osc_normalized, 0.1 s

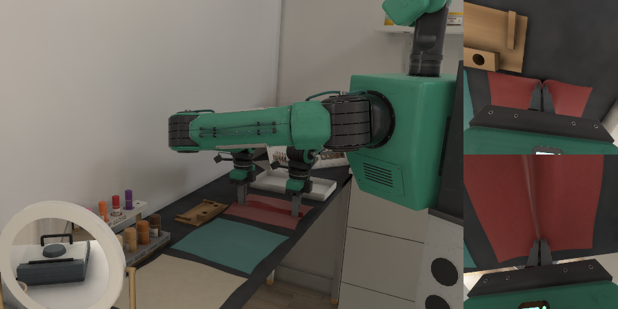R 405 63 15, 1 0 -100, 49 -87 0, 3. L 579 157 15, 0 -1 -100, 48 -88 0, 3. Base. Camera -581 1009 567, 79 -55 -26, -56 -83 3

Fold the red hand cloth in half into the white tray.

[0.001, 0.000, 0.033, 0.000, 0.000, 0.000, 0.90, -0.002, -0.004, 0.037, 0.000, 0.000, 0.000, 0.89, 0.000, 0.000, 0.000]
